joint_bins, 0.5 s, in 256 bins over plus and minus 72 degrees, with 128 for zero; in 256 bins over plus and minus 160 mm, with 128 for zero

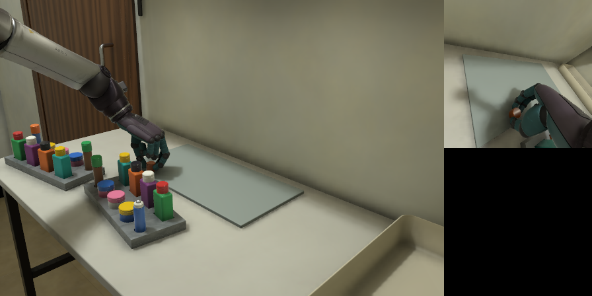R joints -49 45 -32 83 -19 51 91, 600 162 27, 0 0 -100, 59 -80 0, 15, tips 15 32 124, 24 62 125, 6 62 125, -10 40 62, -21 39 56. Torso joints 633. Base. Camera 32 -572 430, 70 61 -37, 66 -75 1

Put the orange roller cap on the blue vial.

127 125 127 127 127 132 127 2 128 128 128 128 128 128 128 128 128 128 129 126 127 129 125 128 128 128 128
